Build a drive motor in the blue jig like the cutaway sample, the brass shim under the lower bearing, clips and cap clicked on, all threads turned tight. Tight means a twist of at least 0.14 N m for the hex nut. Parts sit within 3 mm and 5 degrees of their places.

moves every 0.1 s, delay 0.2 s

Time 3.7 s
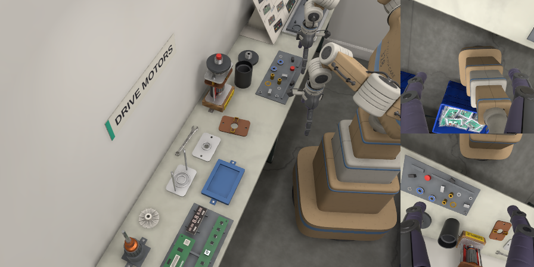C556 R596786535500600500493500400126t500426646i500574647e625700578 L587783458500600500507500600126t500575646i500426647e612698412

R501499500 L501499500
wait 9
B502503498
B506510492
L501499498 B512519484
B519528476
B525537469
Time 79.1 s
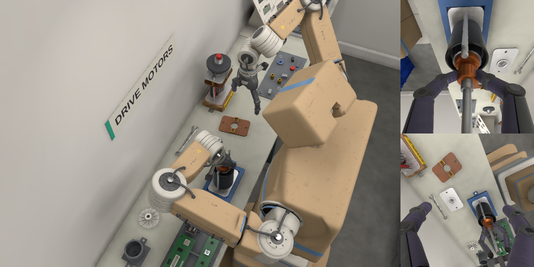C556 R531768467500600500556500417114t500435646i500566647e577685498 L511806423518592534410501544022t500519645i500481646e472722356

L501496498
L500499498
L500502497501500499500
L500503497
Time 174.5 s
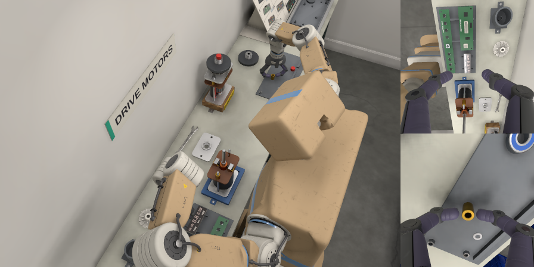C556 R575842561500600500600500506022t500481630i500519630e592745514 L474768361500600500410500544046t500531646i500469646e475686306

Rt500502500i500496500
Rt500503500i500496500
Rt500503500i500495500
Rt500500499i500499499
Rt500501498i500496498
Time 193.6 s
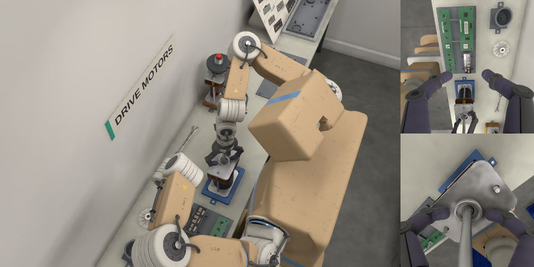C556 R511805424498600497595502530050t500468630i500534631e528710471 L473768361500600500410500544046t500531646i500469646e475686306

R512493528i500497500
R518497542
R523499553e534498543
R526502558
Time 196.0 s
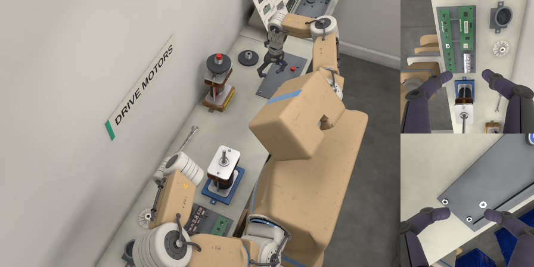C556 R572826553499600498595501532047t500468630i500532631e601734514 L474768361500600500410500544046t500531646i500469646e475686306

hold
hold
hold
hold
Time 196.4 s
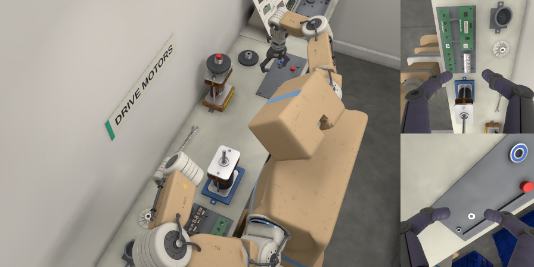C556 R574827558499600499595501532047t500468630i500532631e598735514 L474768361500600500410500544046t500531646i500469646e475686306

hold
R499498498
R499497497
hold
R500498497
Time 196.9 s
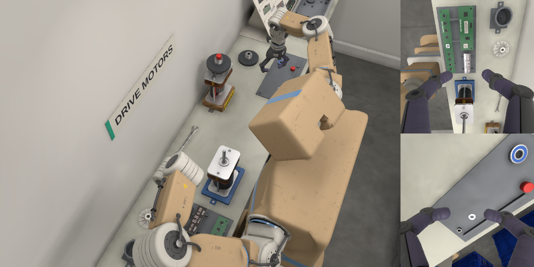C556 R573827558499600500595501532047t500468630i500532631e598734514 L474768361500600500410500544046t500531646i500469646e475686306

hold
hold
R501498499 B500498500
B500489500
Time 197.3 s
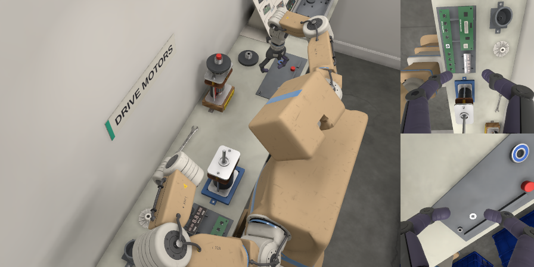C556 R573827557499600500595501532047t500468630i500532631e599734514 L474768361500600500410500544046t500531646i500469646e475686306

B500475500
B500460500
B500451500
B501449500
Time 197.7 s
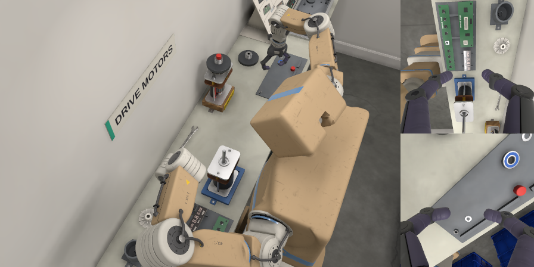C556 R577826565500600500595500532047t500468630i500532631e603735523 L477768368500600500410500544046t500531646i500469646e479686315

B501452501
B500462500
B500476500
hold
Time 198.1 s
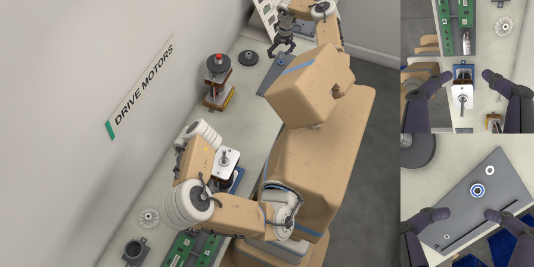C556 R586828584499600499595501532047t500468630i500532631e611734540 L486768387500600500410500544046t500531646i500469646e488686331

hold
hold
hold
hold
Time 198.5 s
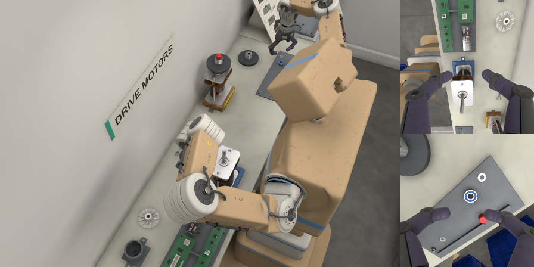C556 R586827585499600500595501532047t500468630i500532631e612734542 L487768388500600500410500544046t500531646i500469646e489686333

hold
hold
hold
R501509498t500501501i500498499
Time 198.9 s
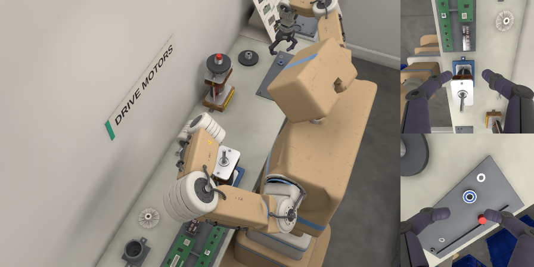C556 R587827585499600500595501532047t500468630i500532631e612734542 L487768389500600500410500544046t500531646i500469646e489686334

R503520499t500508499i500487496 L501499499
R503524500t500503499i500495498e491515500
R502518500501500500500t500511496i500484494e493515501
R501510499t500498500i500505502e496510501
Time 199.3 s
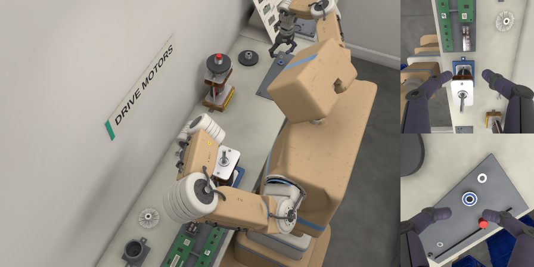C556 R587834585500600499595500532035t500473630i500524629e610738542 L487768389500600500410500544046t500531646i500469646e489686334

Rt500497501
R500499498500500500500
R501497498
R502499498
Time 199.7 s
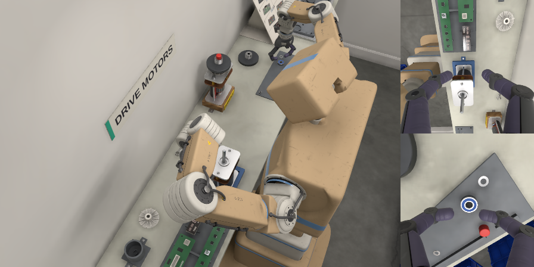C556 R587837586500600500595500532040t500471630i500527630e609740542 L487768389500600500410500544046t500531646i500469646e489686334

R503506498
R504514498
R503516498
R501513499
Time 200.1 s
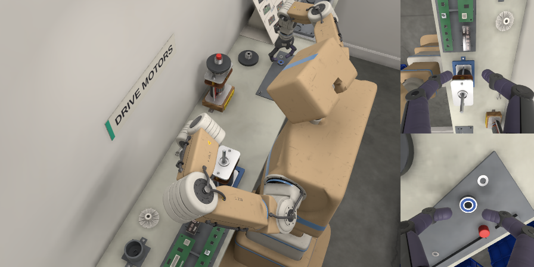C556 R588840585500600500595500532042t500470630i500529631e609742542 L487768389500600500410500544046t500531646i500469646e489686334

R500507499
hold
hold
hold
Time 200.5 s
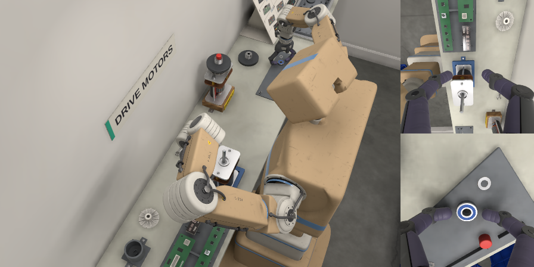C556 R588845585500600500595500532042t500470630i500529631e607744542 L487768389500600500410500544046t500531646i500469646e489686334

hold
hold
R501497499
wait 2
R501498498
hold
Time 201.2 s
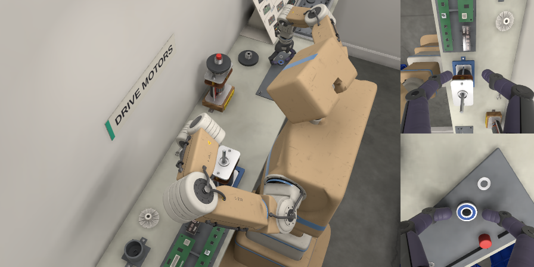C556 R589844585500600500595500532042t500470630i500529631e607744542 L487768389500600500410500544046t500531646i500469646e489686334

Rt500508500i500495500
hold
Ri500495500
Ri500495500
Ri500495500
Rt500501500i500495500
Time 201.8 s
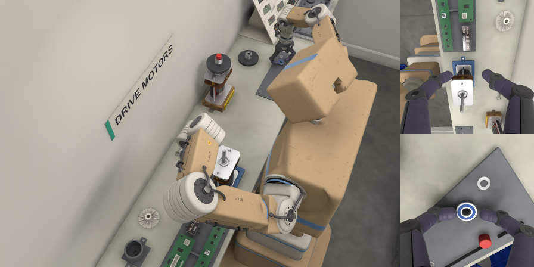C556 R589844585500600500595500532030t500478630i500524631e608744542 L487768389500600500410500544046t500531646i500469646e489686334

Rt500502500i500495500
Rt500503500i500495500
Rt500500499i500497499
Rt500502498i500495497
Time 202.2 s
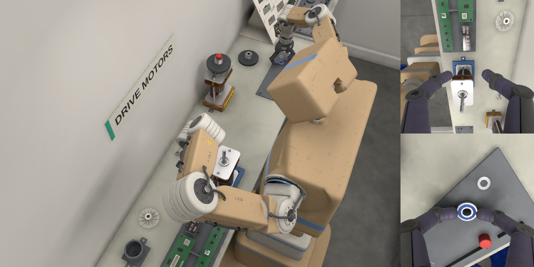C556 R589844585500600500595500532024t500479631i500520631e608744542 L487768389500600500410500544046t500531646i500469646e489686334

hold
Rt500504499i500494498
Rt500505498i500494498
Ri500493497
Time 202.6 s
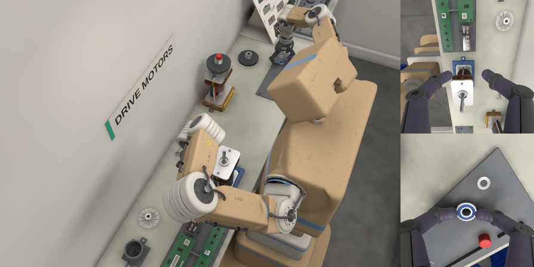C556 R589844585500600500595500532024t500478630i500519630e608744542 L487768389500600500410500544046t500531646i500469646e489686334

Rt500506498i500492497
R500492498t500506497i500491496
R499486495
R495483487t500507497i500489495
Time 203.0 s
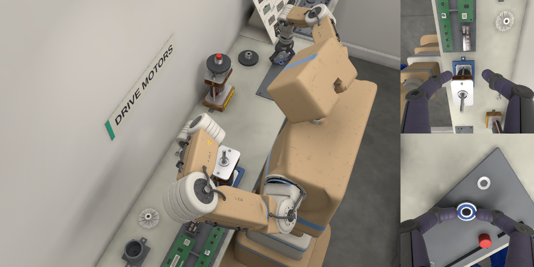C556 R589843585500600500595500532023t500479630i500519631e608743542 L487768389500600500410500544046t500531646i500469646e489686334

R490482477
R484478466
R480474456
R478471450
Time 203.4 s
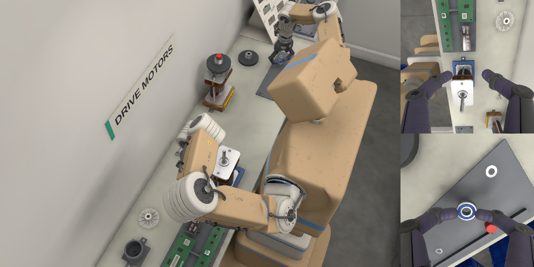C556 R584836577500600500595500532023t500479630i500519631e616739542 L487768389500600500410500544046t500531646i500469646e489686334

R476469447
R475469446
R475469445
R475469445
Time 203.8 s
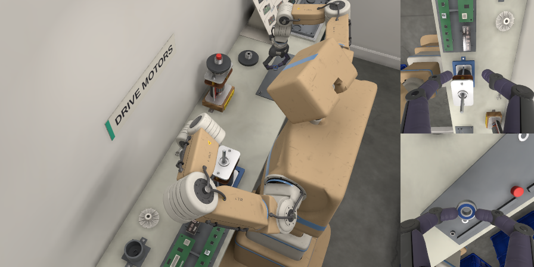C556 R573823554500600501595500532023t500479630i500519631e621736540 L487768389500600500410500544046t500531646i500469646e489686334

R474468444e476483504
R475468443e468475503
R476469444e463467501
R476469444e457460496
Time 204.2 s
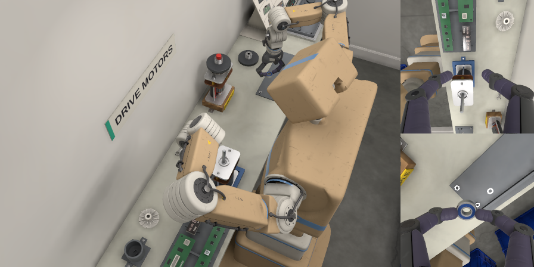C556 R563812534499600501595500532023t500479630i500519630e613730542 L487768389500600500410500544046t500531646i500469646e489686334

R476468443e453454490
R477469444e453457484
R476468444e453461480
R476468444e454465475
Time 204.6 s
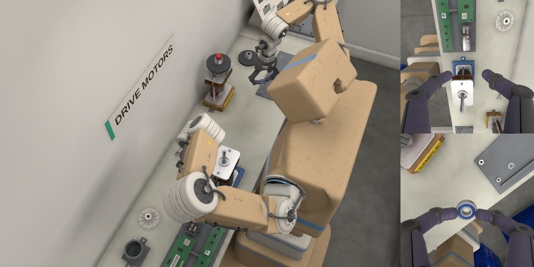C556 R553799512499600501595500532023t500479630i500519630e595713538 L487768389500600500410500544046t500531646i500469646e489686334

R476468444e457468471
R477469444498499499500e461470467
R476469443
R477469443
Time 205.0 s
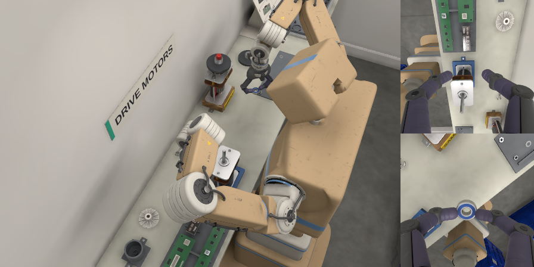C556 R541785487500600501594500533023t500479630i500519630e577698526 L487768389500600500410500544046t500531646i500469646e489686334

R477469444
R479472449
R483475457
R487480467
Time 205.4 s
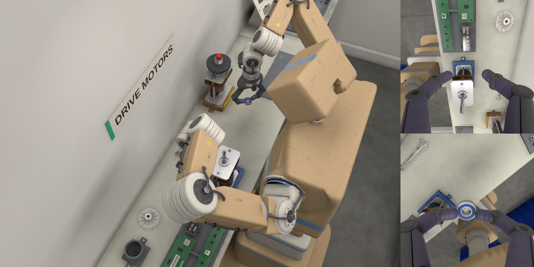C556 R533775468500600501594500533023t500479630i500519630e565689510 L487768388500600500410500544046t500531646i500469646e489686334

R492487478e494492480
R497493489
hold
hold
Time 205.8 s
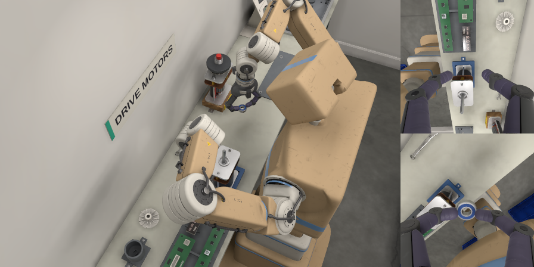C556 R528769457500600500594500533023t500479630i500519630e561685500 L487768388500600500410500544046t500531646i500469646e489686334

hold
hold
hold
R502500501
hold
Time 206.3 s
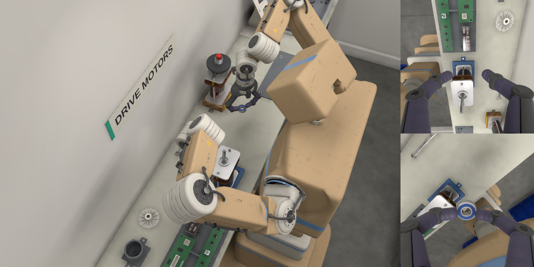C556 R528769457500600500594500533023t500479630i500519630e561685500 L487768388500600500410500544046t500531646i500469646e489686334

hold
hold
B500503500
B500513500
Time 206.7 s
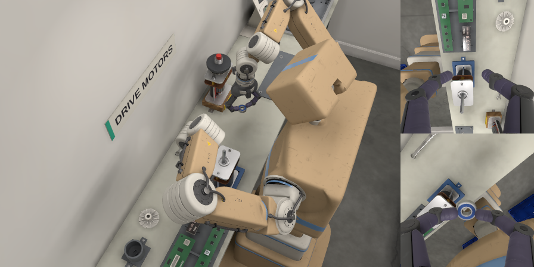C556 R528769458500600500594500533023t500479630i500519630e561685501 L487768388500600500410500544046t500531646i500469646e489686334

B500528500
B500543500
B499552500
R500499497501500500500 B499556500
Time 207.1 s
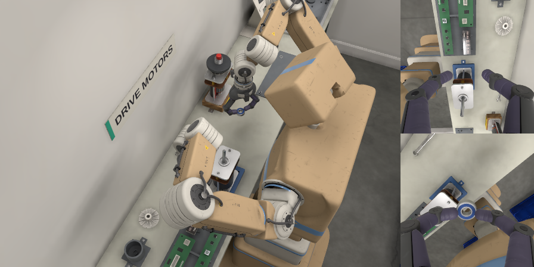C556 R524769449500600499594500533023t500479630i500519630e556685491 L483768380500600500410500544046t500531646i500469646e484686324

B500555500
Rt500508496i500490496 B500547500
B500536500
B500520500
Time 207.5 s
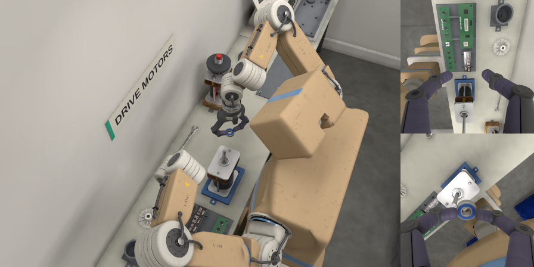C556 R513769426500600500594500533023t500479630i500519631e547685472 L471768357500600500410500544046t500531646i500469646e475686305

hold
hold
hold
hold
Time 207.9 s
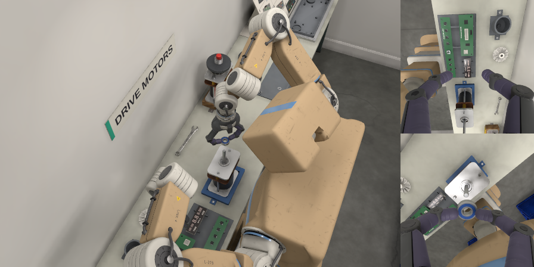C556 R512769425500600500594500533023t500480630i500519631e545685468 L471768355500600500410500544046t500531646i500469646e472686301

R500500497 L500499497
R499507497 L501499499
R498514497
R499515497
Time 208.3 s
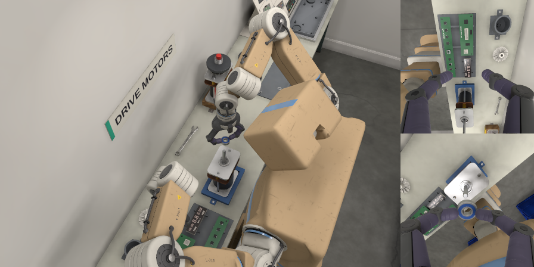C556 R511771424500600500594500533023t500480630i500519631e544686467 L471768355500600500410500544046t500531646i500469646e472686300

R500512499
R501507499
hold
R502499500
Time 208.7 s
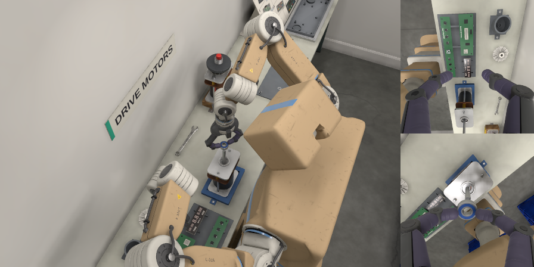C556 R511776423500600500594500533023t500480630i500519631e540689467 L471768355500600500410500544046t500531646i500469646e472686300

hold
R502500501
R502507501
R502514502500500501500
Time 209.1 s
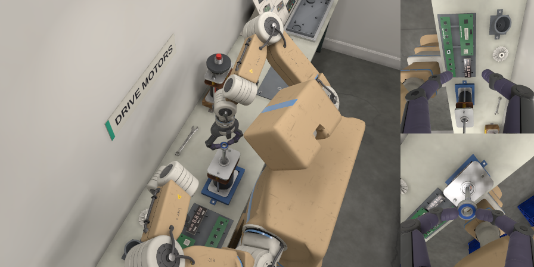C556 R511777423500600500594500533023t500480630i500519631e540689467 L471768355500600500410500544046t500531646i500469646e472686300

R501515502
R502512501
R502510501
R502511500
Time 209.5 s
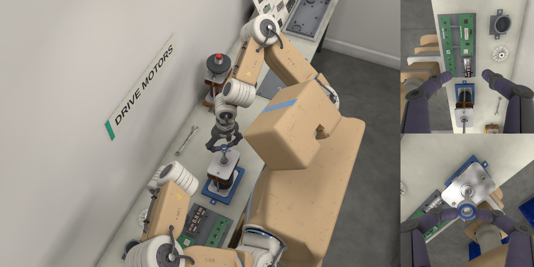C556 R511782424500600500594500533023t500480630i500519631e538692468 L470768355500600500410500544046t500531646i500469646e472686300

R501517500
R501524500
R501530501t500507496i500488494
R502531501
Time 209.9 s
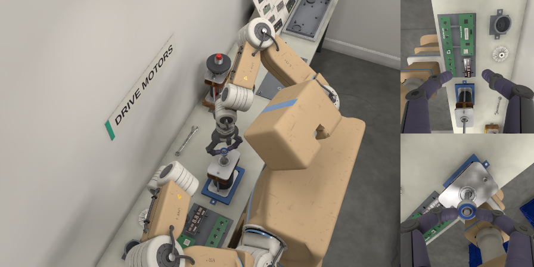C556 R511790424500600500594500533023t500480630i500519631e534697468 L471768355500600500410500544046t500531646i500469646e472686300

R502526500e489516499
R502519500e492512498
R501512500e495508499
R501508500
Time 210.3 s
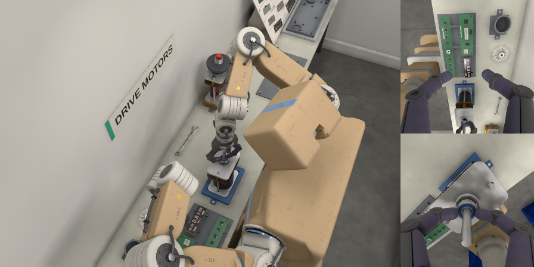C556 R511801424500600500594500533023t500479630i500519631e529704467 L470768355500600500410500544046t500531646i500469646e472686300

R501504500
hold
hold
Rt500503498i500494497
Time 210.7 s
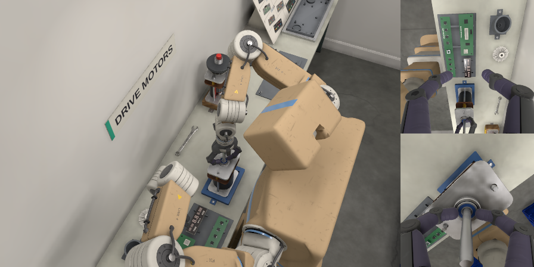C556 R511804424500600500594500533023t500479630i500519631e528705467 L471768355500600500410500544046t500531646i500469646e472686300

Rt500501500i500499500
Rt500498500i500502500
Rt500496500i500505500
Rt500490500i500512500
Rt500492500i500512500
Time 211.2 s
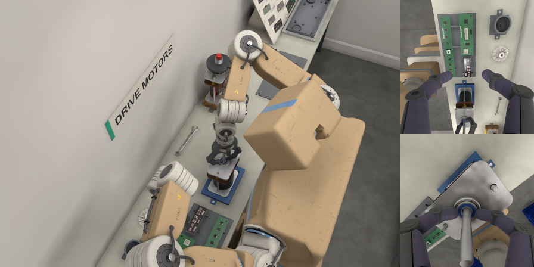C556 R511804424499600500594500533026t500478630i500520631e528705467 L471768355500600500410500544046t500531646i500469646e472686300

Ri500511500
Ri500504500
R502496501i500499500
R503491503t500501500
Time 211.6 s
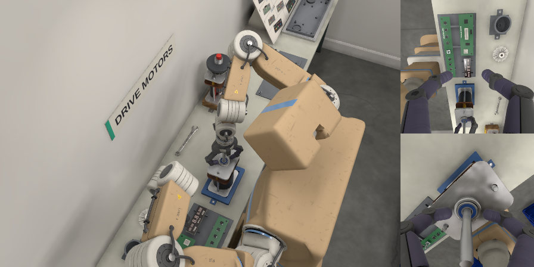C556 R511804424499600500594500533046t500470630i500532631e528706467 L471768355500600500410500544046t500531646i500469646e472686300

R505490510
R509494522
R514498536
R518501549
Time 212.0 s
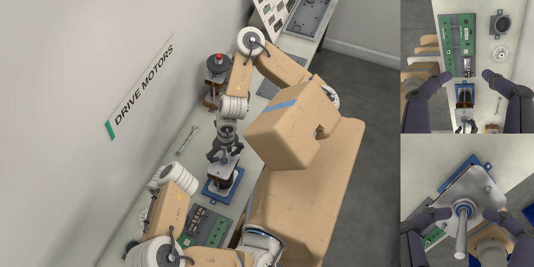C556 R513801428499600500594501533042t500471630i500530631e532704471 L470768355500600500410500544046t500531646i500469646e472686300

R522503557e539505546
R525505561e546507545
R526507561e551512543
R527509562e555517539
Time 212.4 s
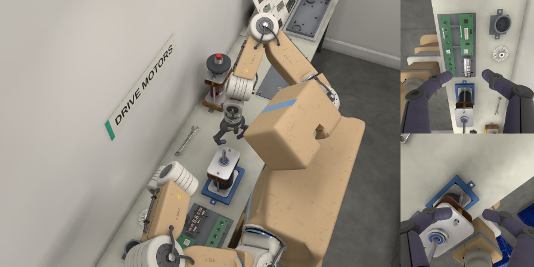C556 R521803451499600500594501533042t500471630i500529631e548706490 L471768355500600500410500544046t500531646i500469646e472686300

R526510561e556519532
R526511562e556521525
R527512562e555522519
R527513560e548522512
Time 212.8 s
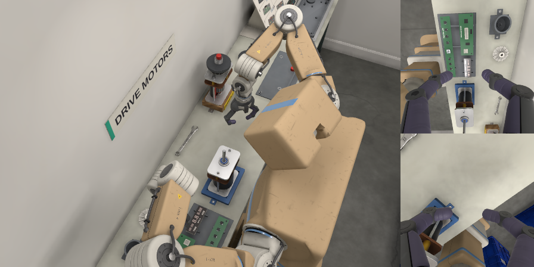C556 R532807477499600499594501533042t500471630i500529631e573714504 L471768355500600500410500544046t500531646i500469646e472686300

R527513561e545524508
R526513560e537525504
R527514562501501500500e533525502
R528515560e523521500
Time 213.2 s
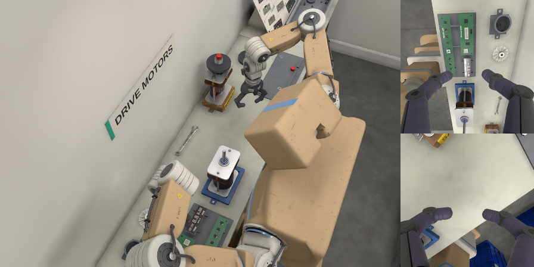C556 R544814502499600499594501533042t500471630i500529631e593724508 L471768355500600500410500544046t500531646i500469646e472686300

R528515560e515516500
R528515560e505513500
R527514557
R525514553
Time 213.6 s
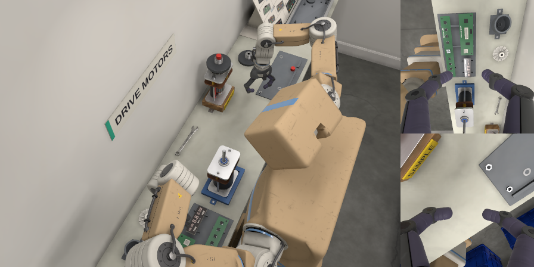C556 R557822530499600498595501532042t500471630i500529631e601732508 L471768355500600500410500544046t500531646i500469646e472686300

R519511543
R513507530
R507503518e489506501
R502500508502500500500
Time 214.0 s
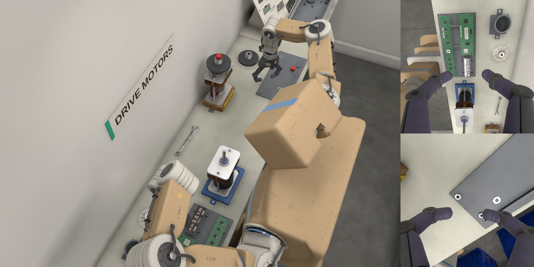C556 R565827545499600498595501532042t500471630i500529631e597734508 L471768355500600500410500544046t500531646i500469646e472686300

R500498501
hold
hold
hold
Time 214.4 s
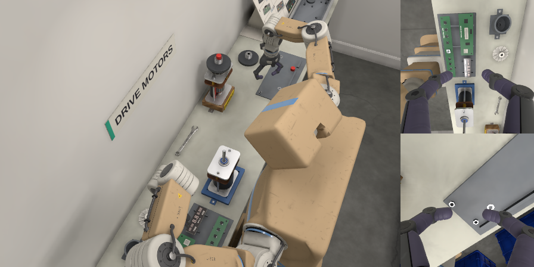C556 R565827547499600500595501532042t500471630i500529631e596735508 L471768355500600500410500544046t500531646i500469646e472686300

hold
R499498497
R498497496
R499497497
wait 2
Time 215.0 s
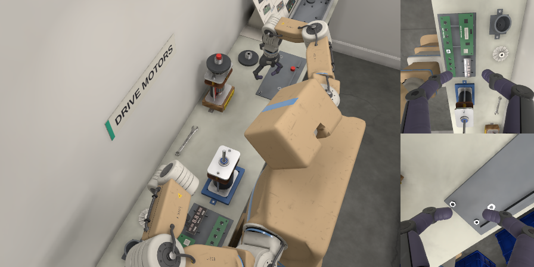C556 R565827547499600500595501532042t500471630i500529631e596735508 L471768355500600500410500544046t500531646i500469646e472686300

hold
B500497500
B500487500
B500474500
B500462500
